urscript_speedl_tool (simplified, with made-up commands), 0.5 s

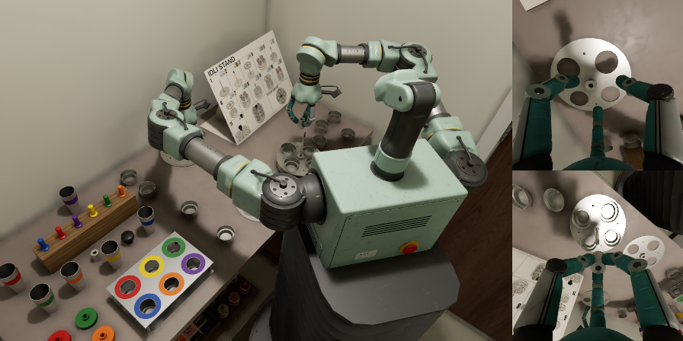R 183 759 970, 0 100 0, -60 0 -80, 15, tips 0 -13 146, 13 8 146, -15 9 146. L -211 906 1026, 1 100 1, 91 -1 -41, 62, tips 0 39 146, 34 -20 147, -34 -19 146. Base. Camera 969, 3 72 70, 100 -4 0

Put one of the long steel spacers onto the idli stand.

right: speedl(in_tool([0.000, 0.000, 0.000, 0.00, 0.00, 0.00]), a=5)
right: rq_move(254)
right: set_thumb([0.000, 0.000, 0.000])
right: set_index([0.000, 0.000, 0.000])
right: set_middle([0.000, 0.000, 0.000])
left: speedl(in_tool([-0.003, -0.016, 0.007, 0.00, -0.01, -0.04]), a=5)
left: rq_move(144)
left: set_thumb([0.000, 0.000, 0.000])
left: set_index([0.000, 0.000, 0.000])
left: set_middle([0.000, 0.000, 0.000])
set_base([0.000, 0.000, 0.000])
